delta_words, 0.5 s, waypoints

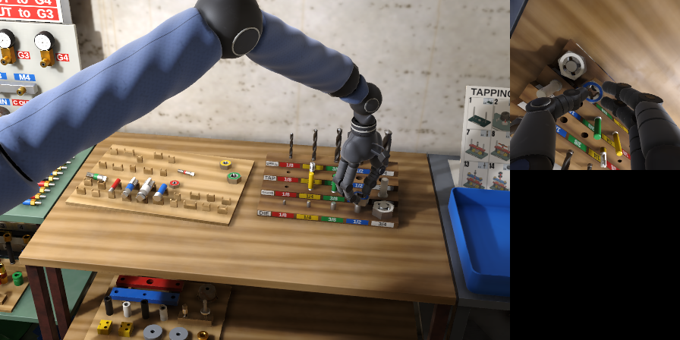R 274 884 1324, 5 100 3, -85 6 -52, 22, tips 0 -23 176, 15 21 176, -15 21 177. Base. Camera 967, 0 53 85, 100 -1 0

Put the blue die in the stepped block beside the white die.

R left 3 near 1 tipaway 2 tipright 4 close 15t500520492i500490497m500487496 B500500500
